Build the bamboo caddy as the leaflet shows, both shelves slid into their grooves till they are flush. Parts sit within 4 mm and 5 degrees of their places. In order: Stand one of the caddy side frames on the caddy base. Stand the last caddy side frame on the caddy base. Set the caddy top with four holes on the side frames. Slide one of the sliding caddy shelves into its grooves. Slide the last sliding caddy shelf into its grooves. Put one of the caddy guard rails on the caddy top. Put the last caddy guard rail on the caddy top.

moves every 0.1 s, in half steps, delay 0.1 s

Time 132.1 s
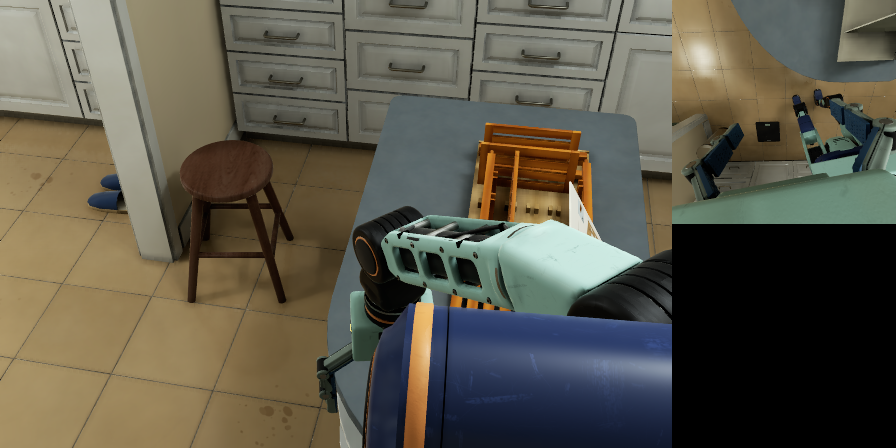C542 R510715404500600501600500502138e550604336

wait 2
B500501499
B501503498
B501505497
B501506496
B501507495
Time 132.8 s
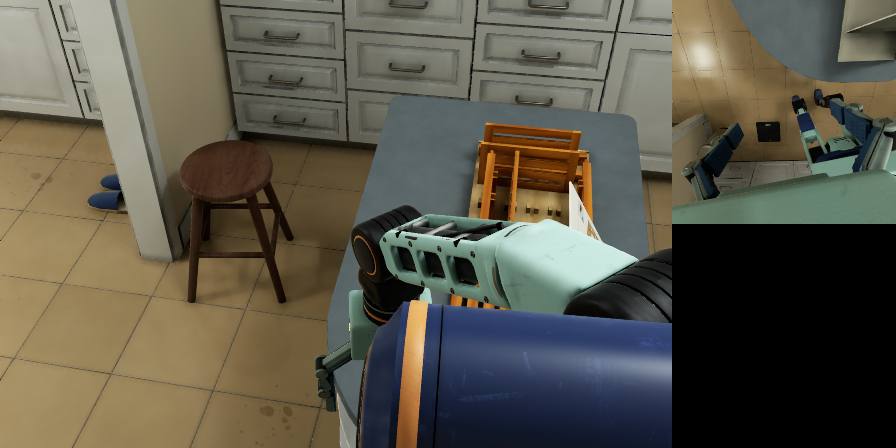C542 R509715404500600501600500502138e549604337

B501508494
B502510493
B502511492
B502513491
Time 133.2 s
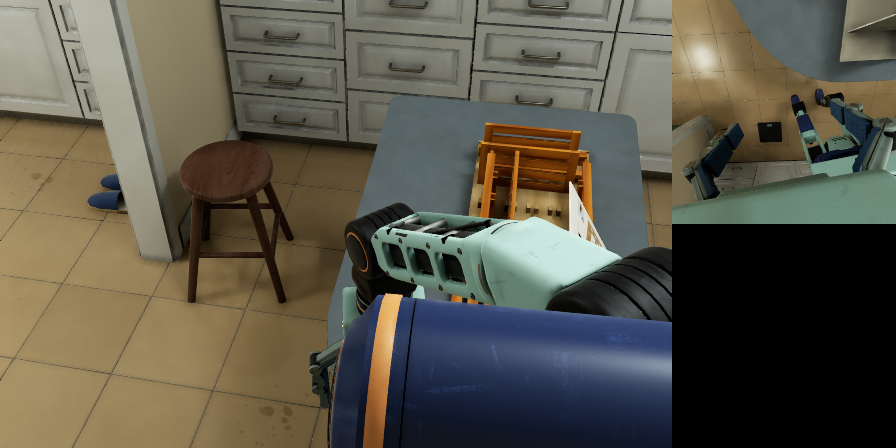C542 R507715406499600501600501500138e545604337

B502514491
B503515490
B503516488
B503518487
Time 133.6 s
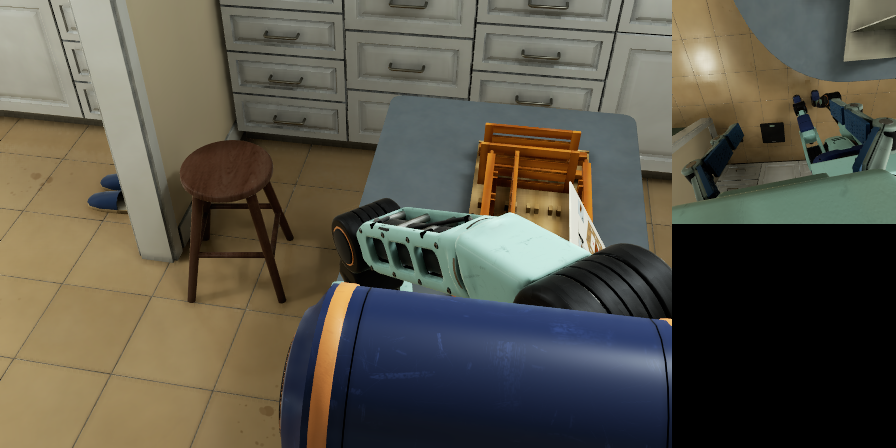C542 R504715408500600501600500497138e540604339

B504519487
B504520486
B504522485
B504523484
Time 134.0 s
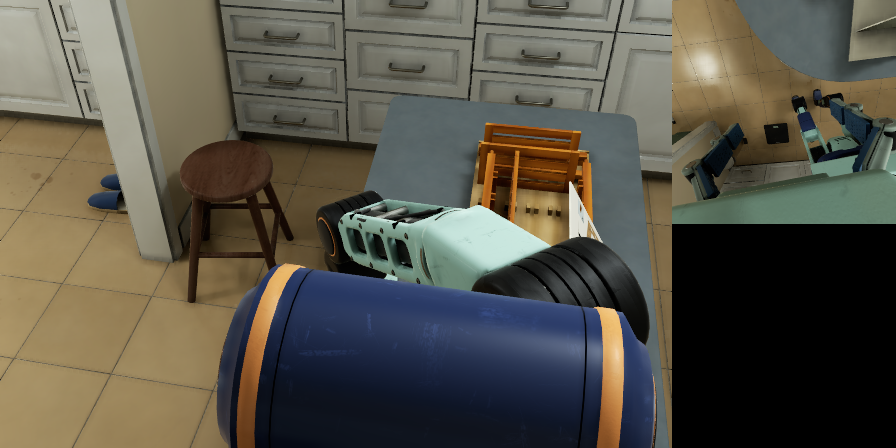C542 R499715412500600501600501492138e530604342

B504524484
B504525483
B505526482
B505527481
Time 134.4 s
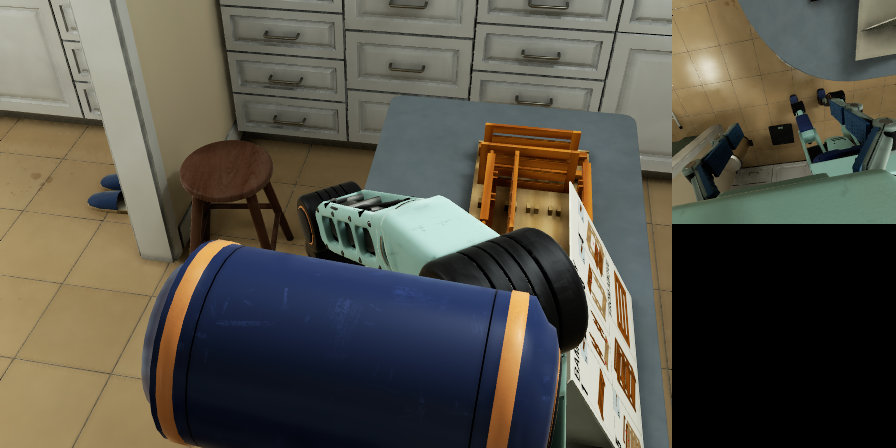C542 R494715416500600501599501488138e523604344

B505528480
B506529480
B506530479
B506531478
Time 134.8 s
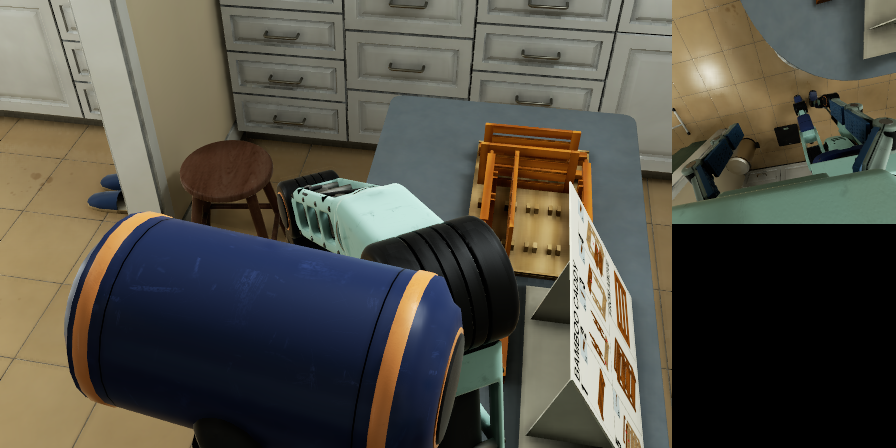C542 R487715422500600501598501482138e513604348

B506532478
B506532477
B506533477
B507535476
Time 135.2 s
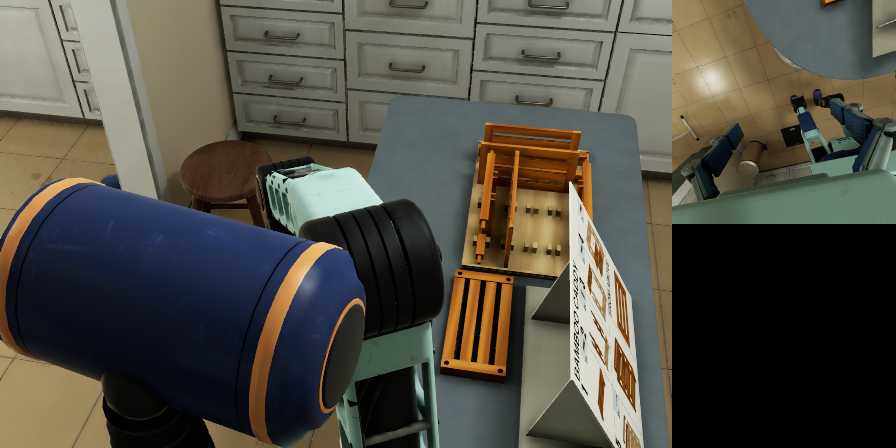C542 R481715430500600501597500475138e501604354

B507536475
B507536475
B507536475
B507537474
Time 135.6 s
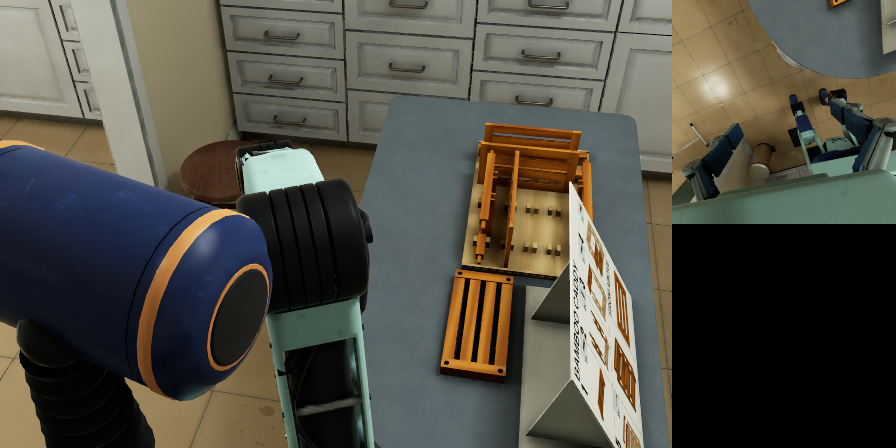C542 R473715439500600501595501467138e485604363

B507538473
B507538473
B508538474
B508539473
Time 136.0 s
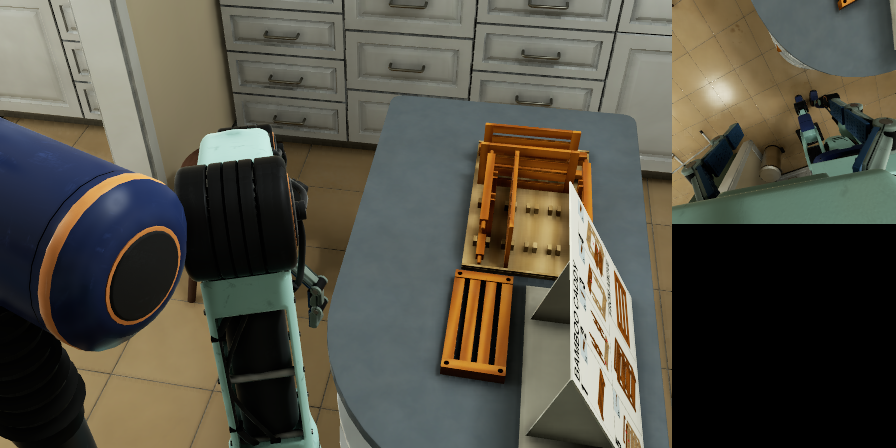C542 R467715448500600501592501461138e476604370

B508540472
B508540472
B508540472
B508540472
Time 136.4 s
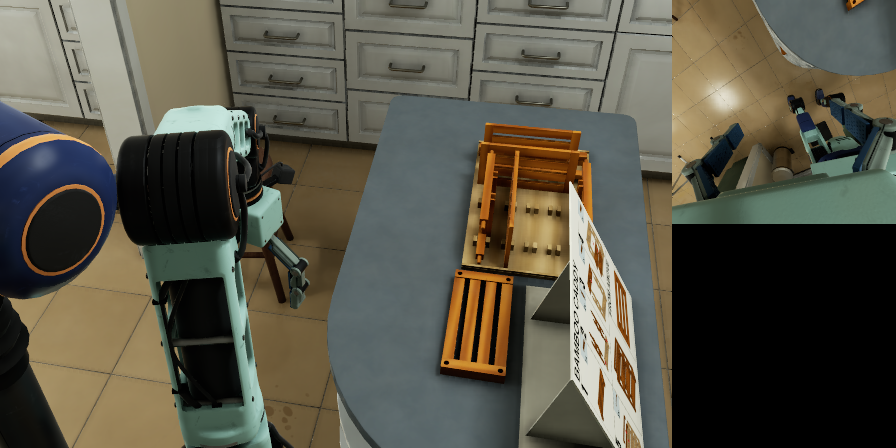C542 R461715458500600501588500453138e463604380

B508540472
B507540472
B507540472
B508541471
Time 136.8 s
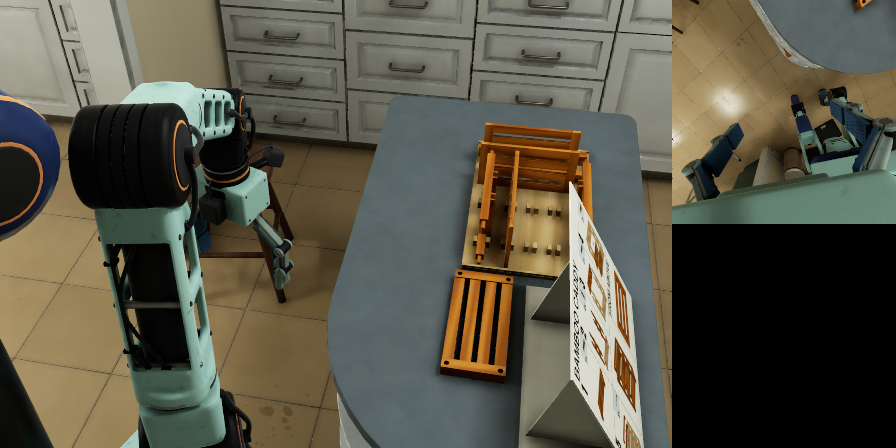C542 R456715471500600501583501445138e448604394

B508541471
B508541471
B508541472
B508540472
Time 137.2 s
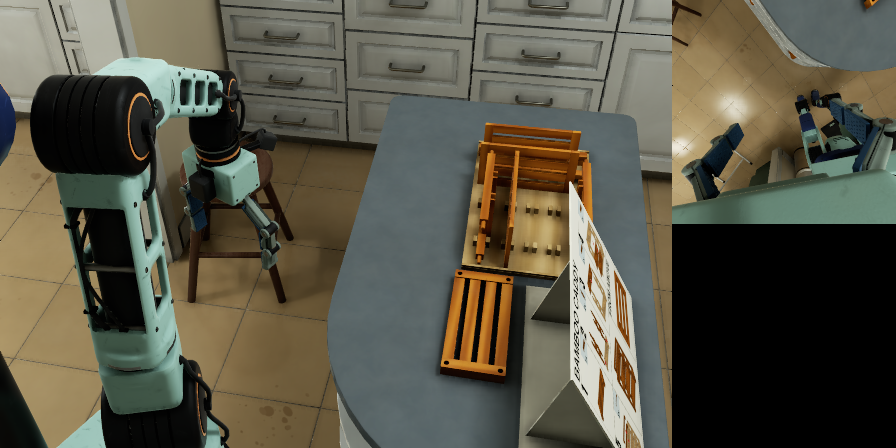C542 R452715483500600501578500437138e438604407

B508541472
B508540472
B508539473
B508539473
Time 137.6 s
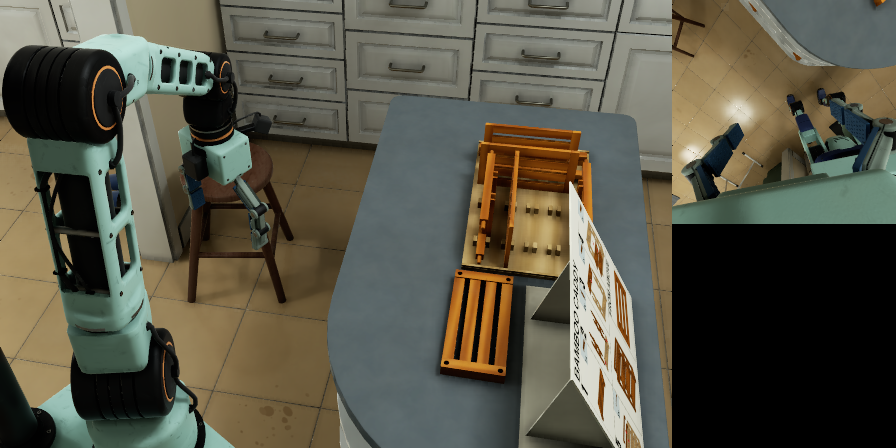C542 R449715495500600501572500431138e428604421

B508540472
B507539473
B507538473
B507538474
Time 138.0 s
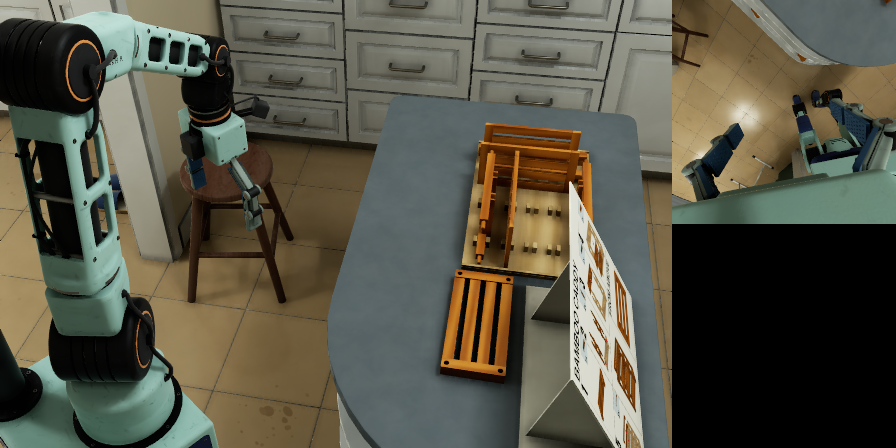C542 R447715507500600501566501425138e420604435

B507537474
B507537474
B507536475
B507535476
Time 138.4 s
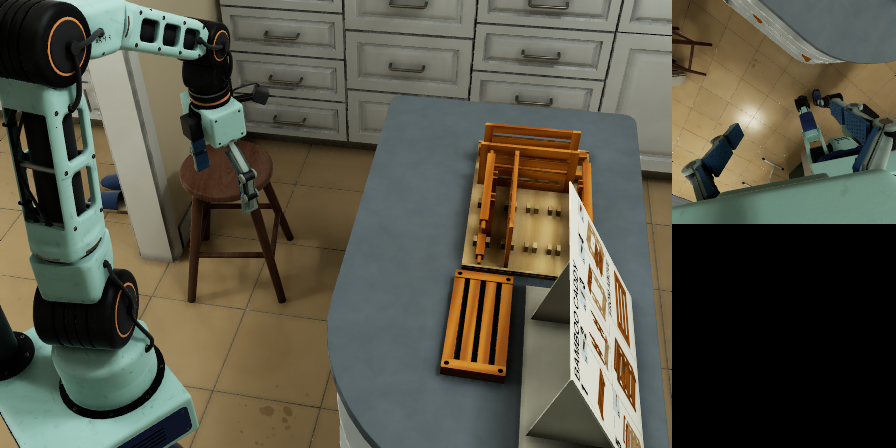C542 R446715518500600501560501420138e414604448

B507534476
B507534476
B506533477
B506532478
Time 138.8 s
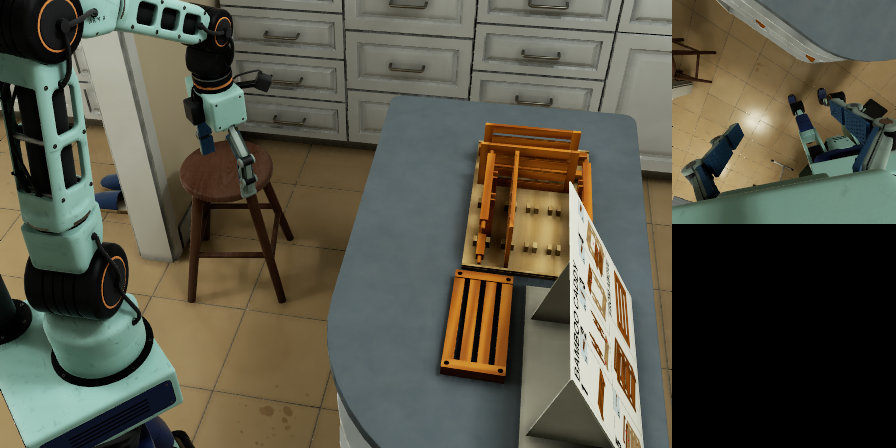C542 R446715528500600501555500416138e410604458

B506530479
B506530479
B505530479
B505528480
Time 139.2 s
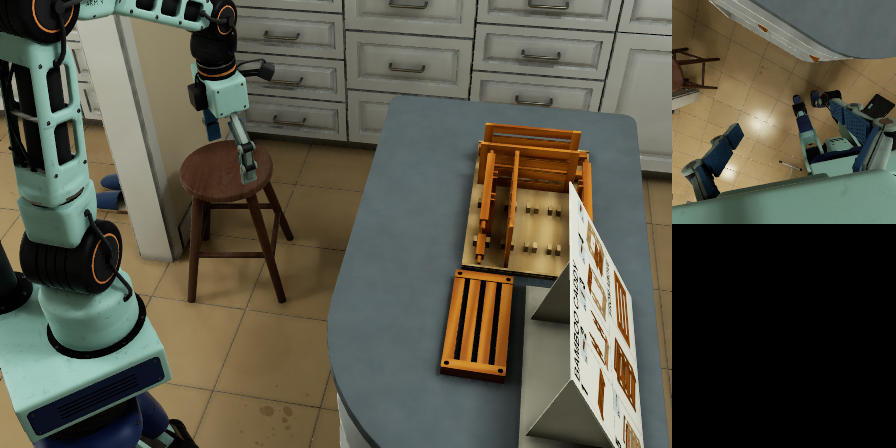C542 R447715537500600501549501413138e406604470

B505527481
B505526482
B505525483
B504524483
